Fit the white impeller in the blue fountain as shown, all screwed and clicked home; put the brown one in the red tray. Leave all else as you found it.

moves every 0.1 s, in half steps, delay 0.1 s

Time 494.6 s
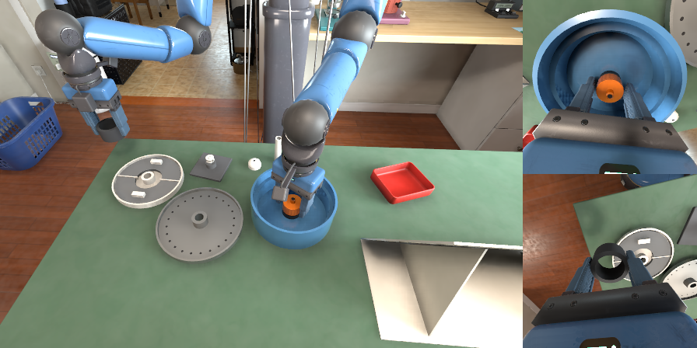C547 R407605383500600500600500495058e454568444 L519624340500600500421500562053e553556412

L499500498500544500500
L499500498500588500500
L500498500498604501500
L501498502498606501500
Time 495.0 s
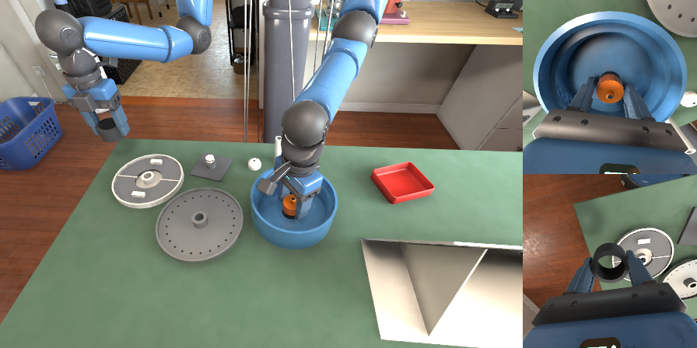C547 R407605383500600500600500495058e454568444 L518624340500600500454500589053e553556411

L501500502500606500500
L500500500500604500500
L500498500500604500500
L500500500500606500500
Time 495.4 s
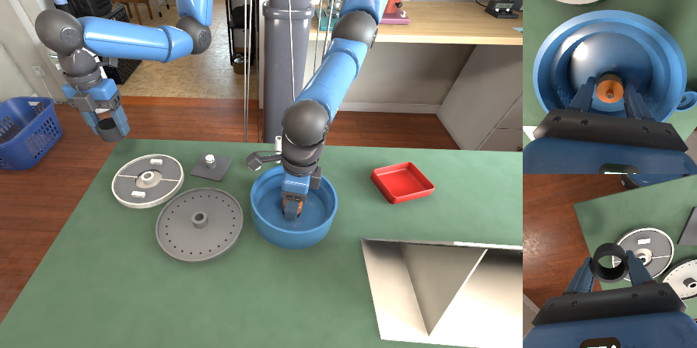C547 R407605383500600500600500495058e454568444 L519624340499600500532500595053e553556412

L500500500500606500500
L500500500500604500500
L500498500500604500500
L500498500498606501500
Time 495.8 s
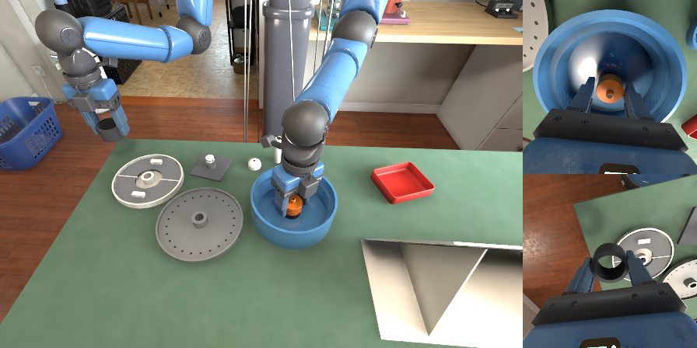C547 R407605383500600500600500495058e454568444 L519624340500600500594500534053e553556411

L500500500498606501500
L501500502500604500500
L500498500499604498500
L500500500499606498500
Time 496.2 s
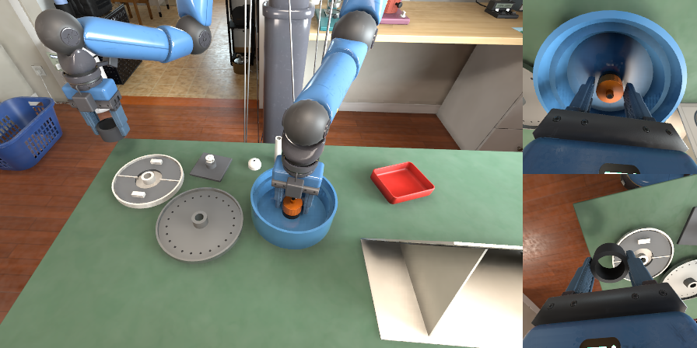C547 R407605383500600500600500495058e454568444 L519624340499600500594501466053e554556412

L500500500500606500500
L500500500500598500500
L500500500500560500500
L501500502500520500500
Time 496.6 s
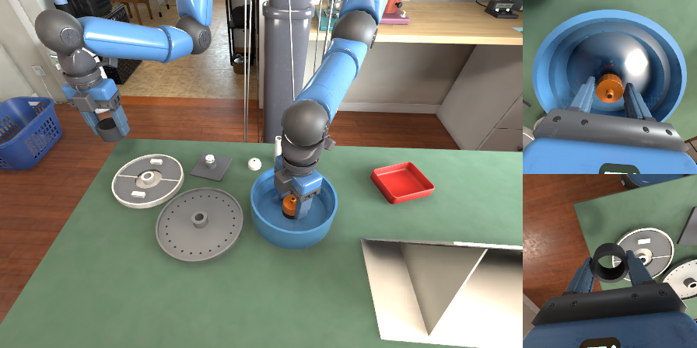C547 R407605383500600500600500495058e454568444 L518624340500600500544500410053e553556411

hold
L500498500500500500460
L500498500500500500460
L500500500500500500460
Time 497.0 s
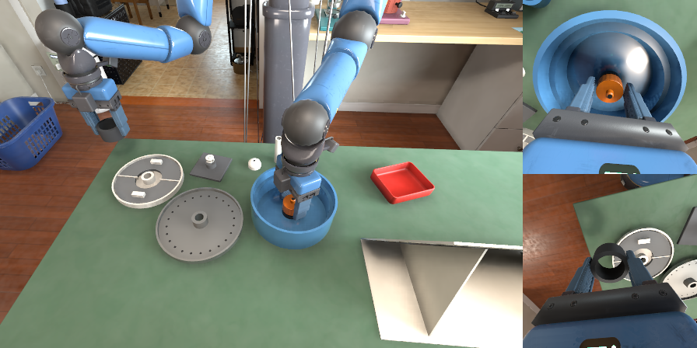C547 R407605383500600500600500495058e454568444 L519624340500600500543500410053e553556412

hold
hold
hold
L500498500500500500490
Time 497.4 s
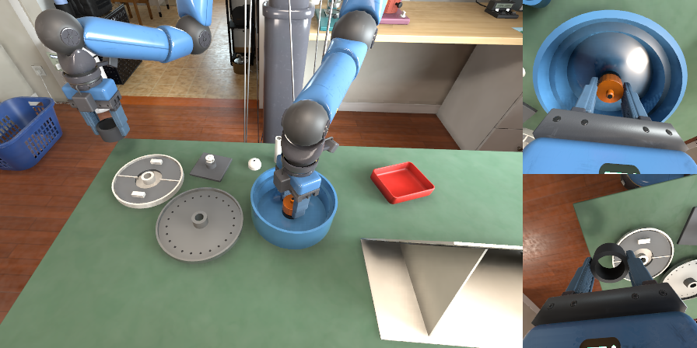C547 R407605383500600500600500495058e454568444 L518624340500600500543500410043e553556411

L500498500500500500490
L500498500500492500490
L500498500500454500500
L500498500500412500500
L500498500500394500500
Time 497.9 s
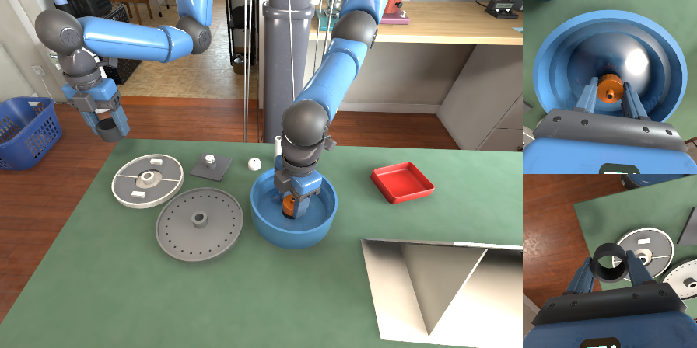C547 R407605383500600500600500495058e454568444 L518624340500600500556500417043e553556412

L500498500500390500500
L500498500500390500500
L500498500500392500500
L500498500500390500500
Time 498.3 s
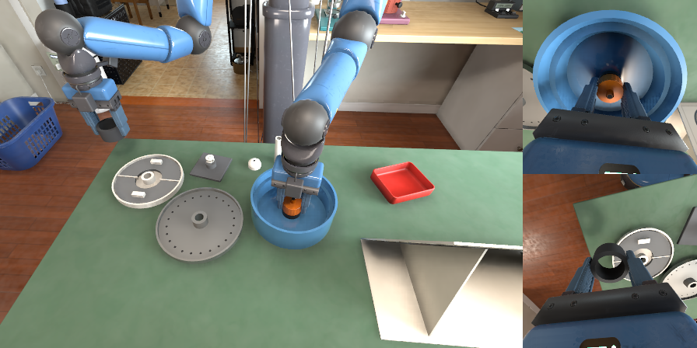C547 R407605383500600500600500495058e454568444 L519624340500600500600500495043e553556412

L500498500500390500500
L500498500500390500500
L500498500500390500500
L500498500501390502500
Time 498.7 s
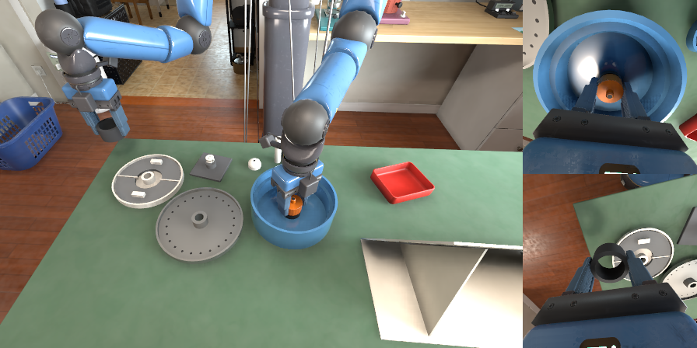C547 R407605383500600500600500495058e454568444 L519624340500600500571500571043e553556412

L500498500501390502500
L500498500500392500500
L500498500500392500500
L500498500501390502500
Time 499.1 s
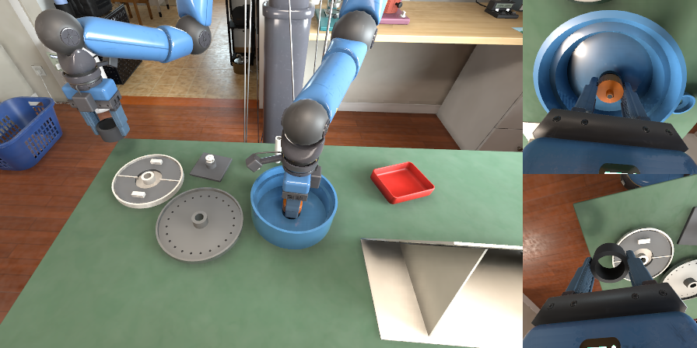C547 R407605383500600500600500495058e454568444 L519624340500600500506500600043e553556412

L500498500501392502500
L500498500500406500500
L500498500500428500500
L500496500500460500500
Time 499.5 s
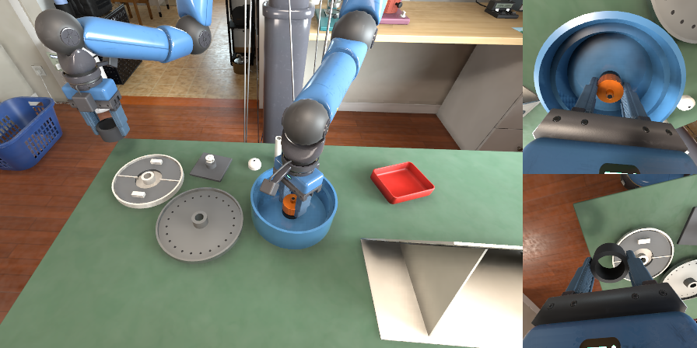C547 R407605383500600500600500495058e454568444 L519624340500600500434500575043e553556412

L500494500500486500500
L500494500
hold
hold
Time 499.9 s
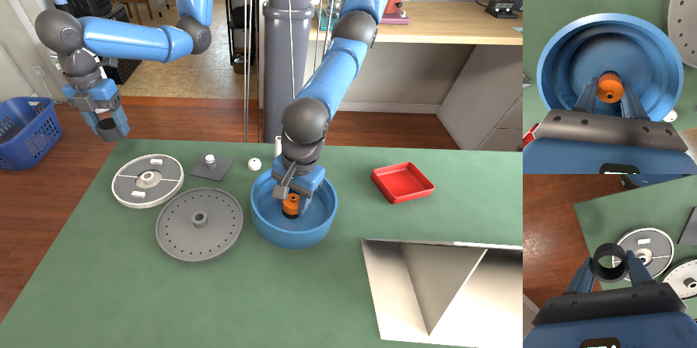C547 R407605383500600500600500495058e454568444 L519623340500600500421500562043e553556412

hold
hold
L501478502
L501454502
L500440500
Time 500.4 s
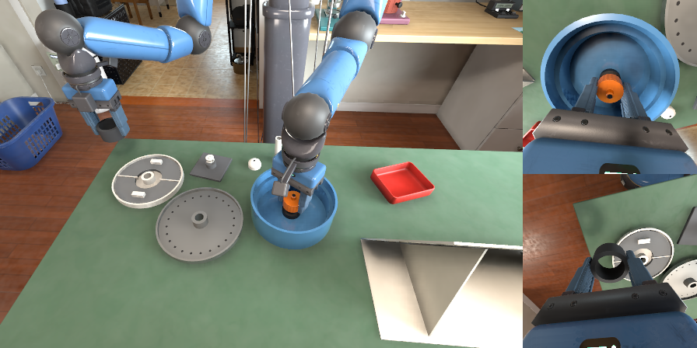C547 R407605383500600500600500495058e454568444 L519620340500600500421500562043e554556412

L503436501500506500500
L513454510500542500500
L525478520500580500500
L536490531502596499500
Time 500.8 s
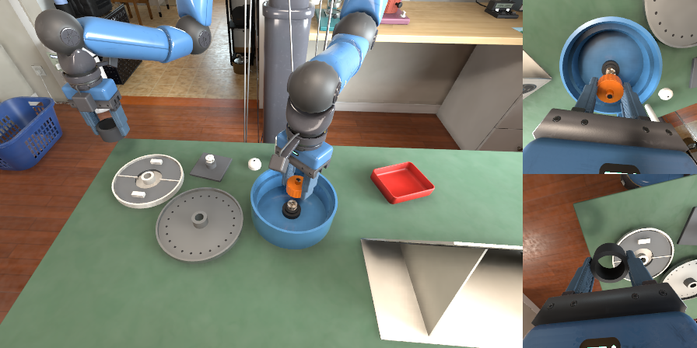C547 R407605383500600500600500495058e454568444 L520609342500600499437500578043e554557413

L545494538502598499500
L552498544500598500500
L553500545500600500500
L556500547499600498500
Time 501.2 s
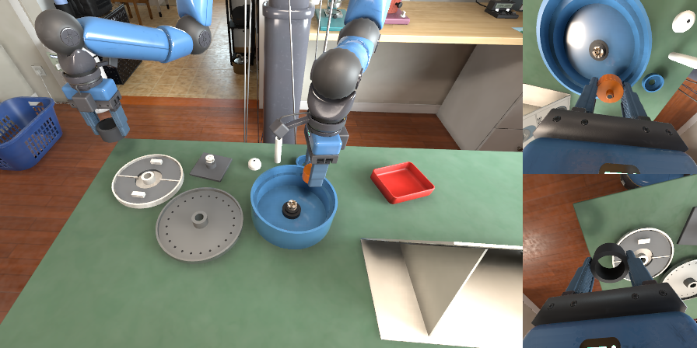C547 R407605383500600500600500495058e454568444 L531608350499600500506501600043e560563422

L556502547499600498500
L553512545502598499500
L550522544502598499500
L546532540500600500500
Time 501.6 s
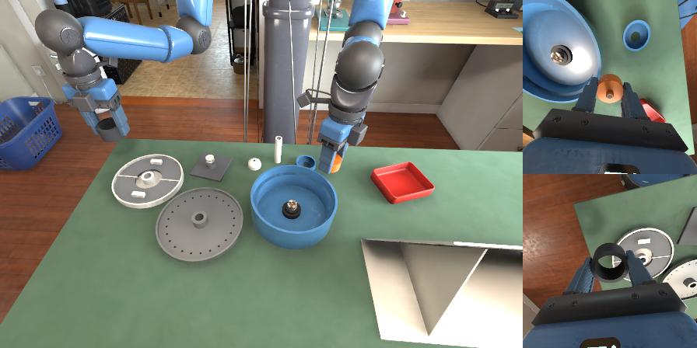C547 R407605383500600500600500495058e454568444 L542609360499600500573501568043e567567433

L542542535499600498500
L535550529499600498500
L532552526500600500500
L529552523500598500500
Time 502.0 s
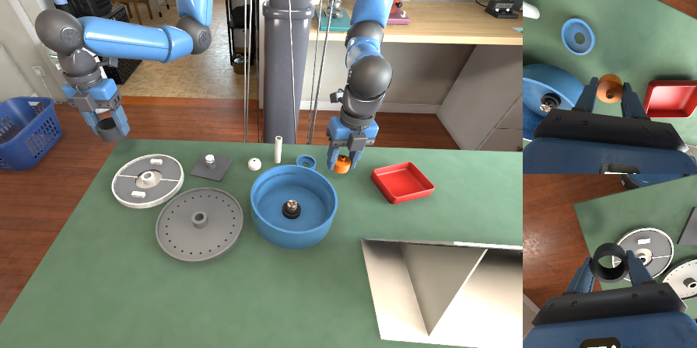C547 R407605383500600500600500495058e454568444 L551619367500600500600500499043e571570443

L523550519499592498500
L513542512499558498500
L505530507498520501516
L501516502
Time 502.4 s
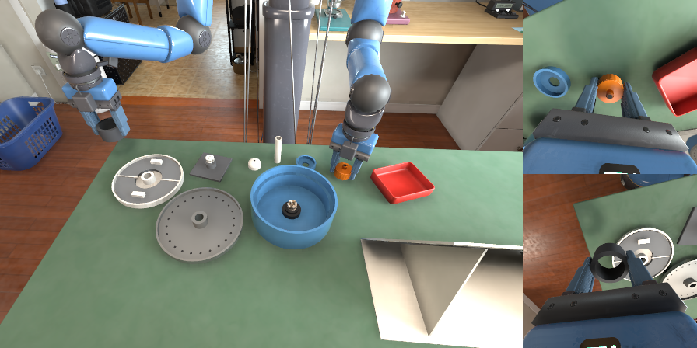C547 R407605383500600500600500495058e454568444 L555629371500600500586500448043e573570448

L500504500500500500500
hold
L500500500
hold
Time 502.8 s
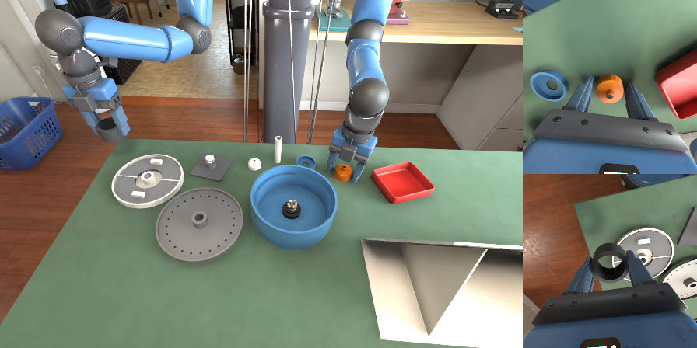C547 R407605383500600500600500495058e454568444 L555630371500600500585500448059e573570449

hold
hold
L500472500
L500446500500498500481
L497434497500490500500
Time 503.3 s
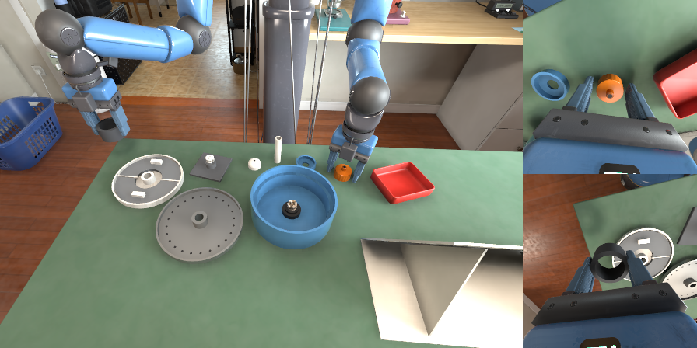C547 R407605383500600500600500495058e454568444 L555628371500600500585500448059e573570449

L491434493500482500500
L474436478500480500500
L456442462502480499500
L437462446502478499500
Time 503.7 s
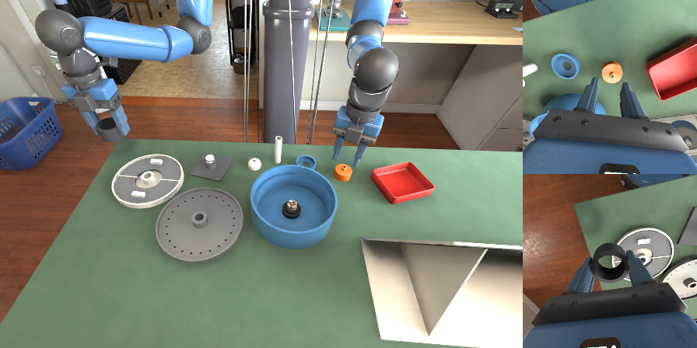C547 R407604383500600500600500495058e454568444 L551612368500600499591500459040e571569442

L422484436500478500500
L416494431501480502500
L418496430501480502500
L419498433498478501500
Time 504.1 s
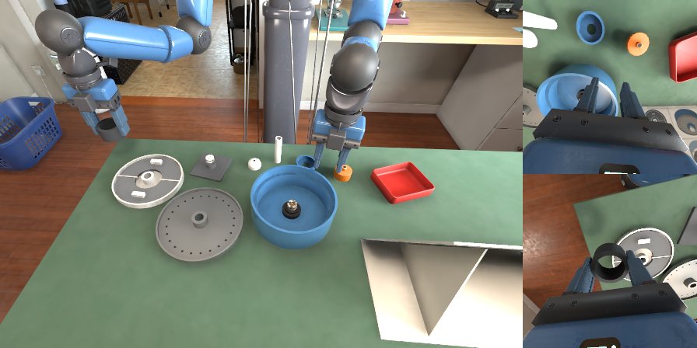C547 R407605383500600500600500495058e454568444 L534609353500600501597500475040e562564424

L425500438498478501500
L441504450500478500500
L461508468499480503500
L482508483499488503500
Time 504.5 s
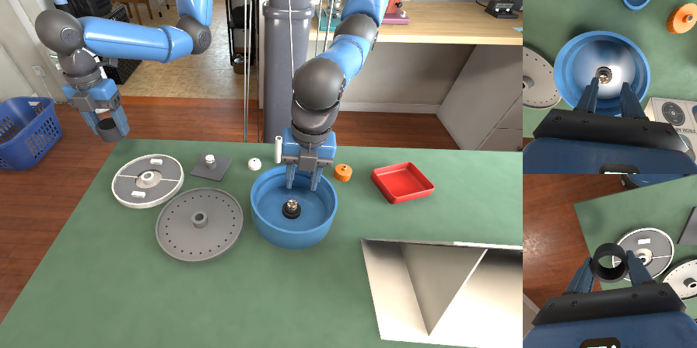C547 R407605383500600500600500495058e454568444 L520609341500600501600500491040e554557412

hold
hold
hold
hold
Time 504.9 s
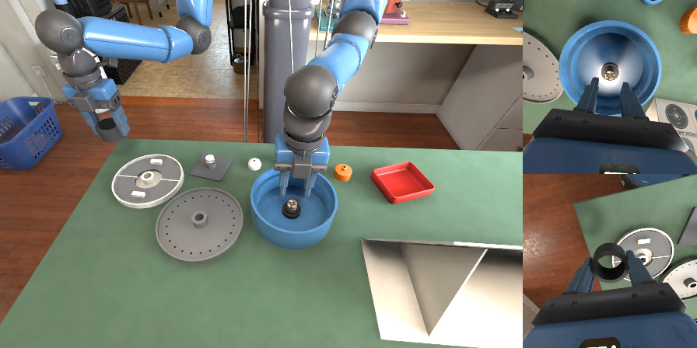C547 R407605383500600500600500495058e454568444 L519610340500600500600500495040e554556412

hold
L500516500
L501534502499500498500
L501548502
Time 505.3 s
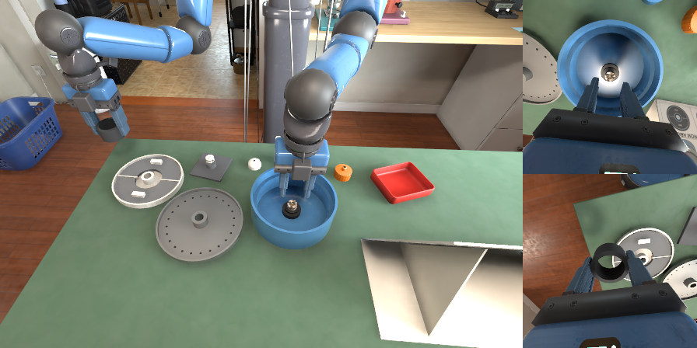C547 R407605383500600500600500495058e454568444 L519612340500600500600500495040e554556412

L499552503
L501542502
L500528500
L500514500
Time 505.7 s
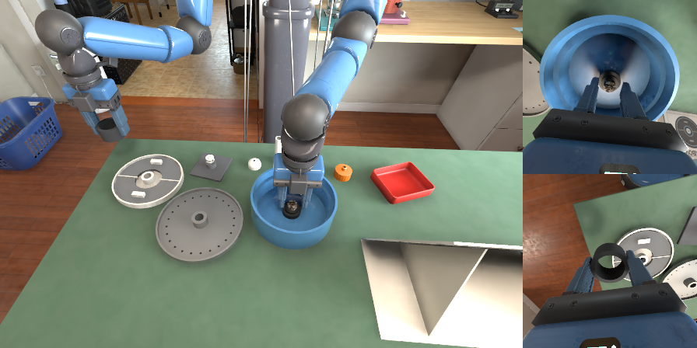C547 R407605383500600500600500495058e454568444 L519623340500600500600500495040e553556412

hold
L501500502
L500500500500500500460
L500500500
hold
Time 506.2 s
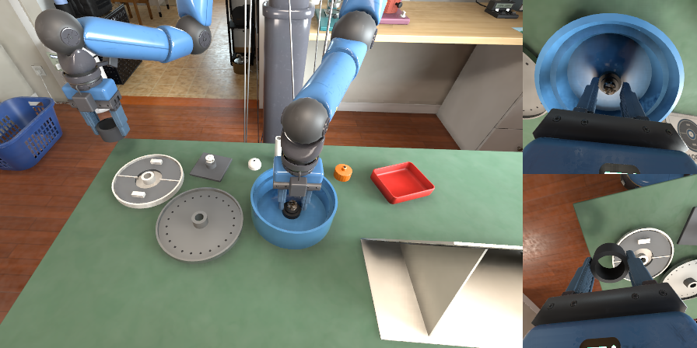C547 R407605383500600500600500495058e454568444 L519624341500600500600500495040e553556412

hold
hold
hold
hold
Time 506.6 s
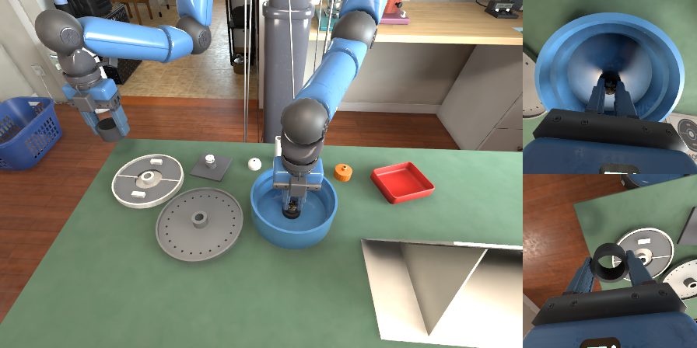C547 R407605383500600500600500495058e454568444 L519624340500600500600500495021e553556412

hold
L500484500
L500466500
L501450502
L501442502
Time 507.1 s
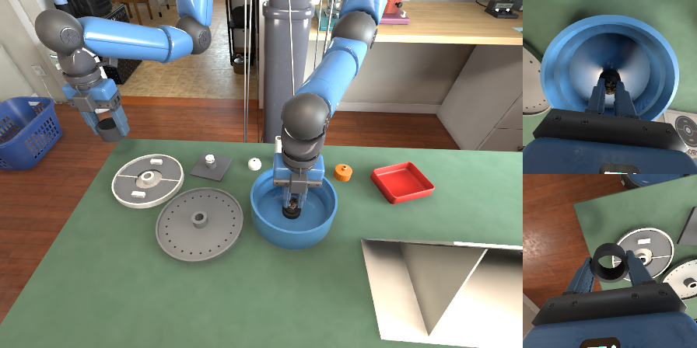C547 R407605383500600500600500495058e454568444 L519619341500600500600500495020e554557413

L500442500
L504446500
L524460505
L546478514
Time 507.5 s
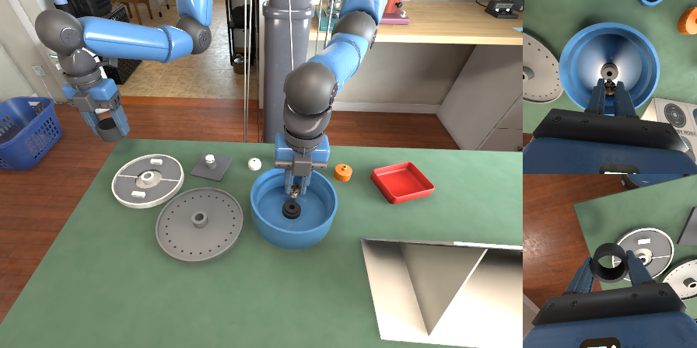C547 R407605383500600500600500495058e454568444 L520606341500600500600500495020e555557413

L572490523
L591496528
L597502527500500500500
L596506528
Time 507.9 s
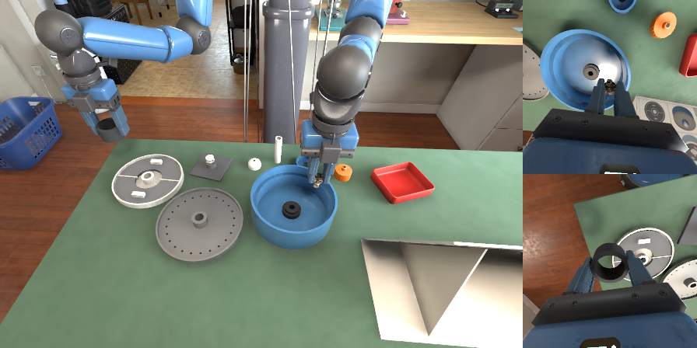C547 R407605383500600500600500495058e454568444 L536604346500600500600500495020e563563421

L596510528
L596514528
L596518528
L596520528
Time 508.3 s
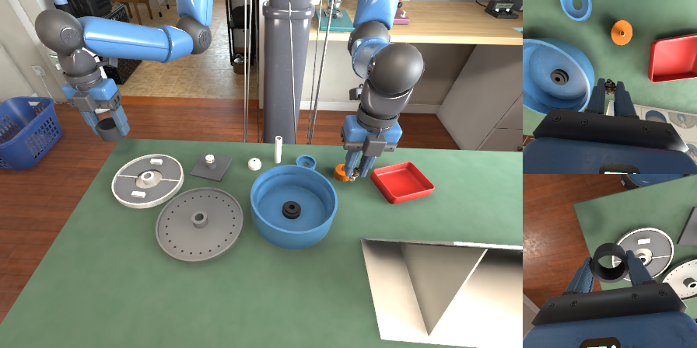C547 R407605383500600500600500495058e454568444 L555606351500600500600500495020e570566428

L595520526
L593520527
L591520528
L583518525
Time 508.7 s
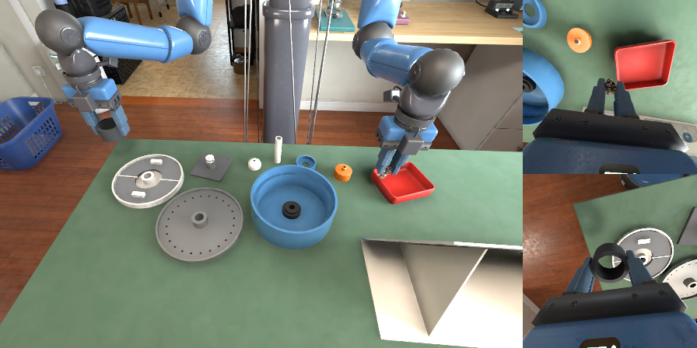C547 R407605383500600500600500495058e454568444 L578612358499600500600501495020e576569437

L566514519
L545510514
L522504506
hold
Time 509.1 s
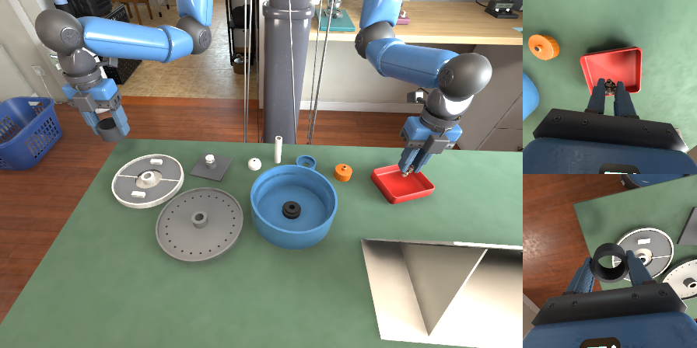C547 R407605383500600500600500495058e454568444 L591614362500600500600500495020e578569440

hold
hold
L500500500
hold
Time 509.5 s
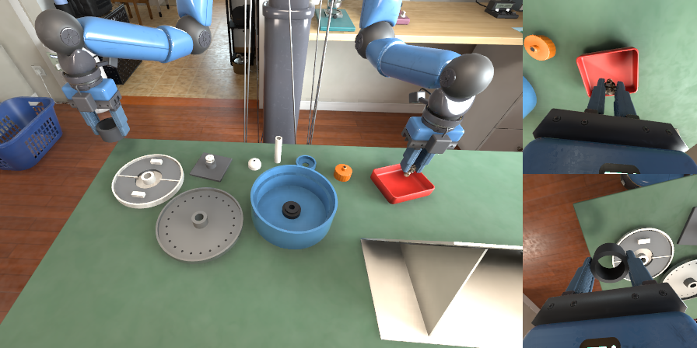C547 R407605383500600500600500495058e454568444 L591614362500600500600500495020e578569439

hold
L501522502
L499544503
L499548503
L500538500500500500519
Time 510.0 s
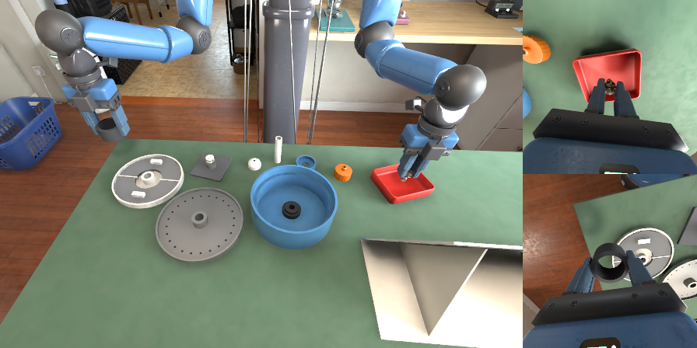C547 R407605383500600500600500495058e454568444 L591621362500600500600500495020e578569440

L500522500
hold
hold
hold
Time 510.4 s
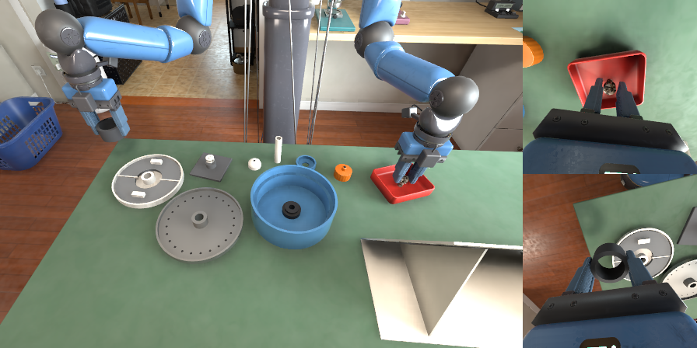C547 R407605383500600500600500495058e454568444 L591625362500600500600500495034e578569440

hold
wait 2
L500478500
L496456502
L474458504
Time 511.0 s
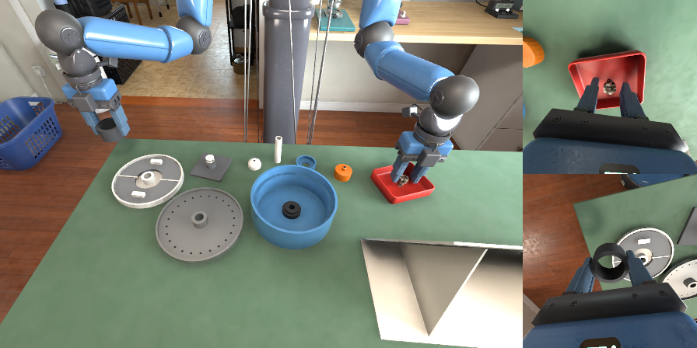C547 R407605383500600500600500495058e454568444 L591621362500600500600500495039e578569440

L445470507
L420478511
L404482513
L396484514
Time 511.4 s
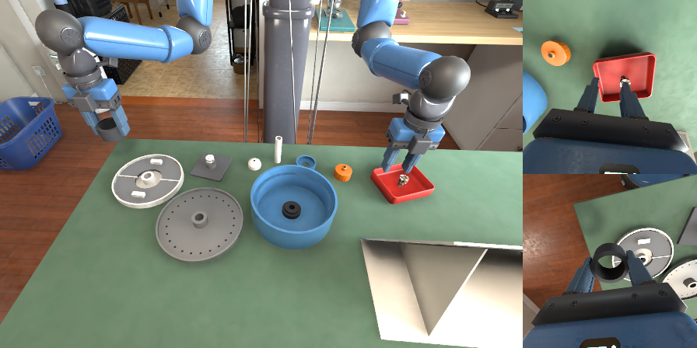C547 R407605383500600500600500495058e454568444 L580616363500600500600500495039e576569442

L396484514
L396484516
L396486514
L397486512
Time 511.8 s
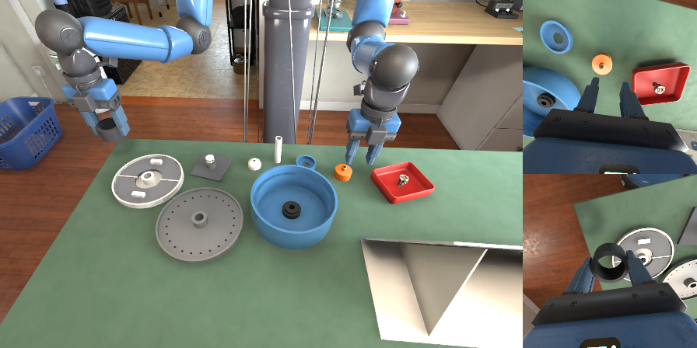C547 R407605383500600500600500495058e454568444 L557612367501600500600499495039e572570443

L396484514
L396484514
L395484512
L395486512
